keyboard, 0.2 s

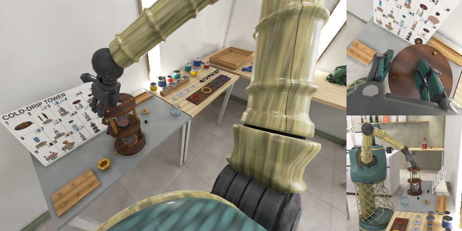R -288 355 434, -45 87 23, 46 0 89, 61. Camera 670, 0 68 73, 100 0 0

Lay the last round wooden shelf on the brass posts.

> f3 s1 x12
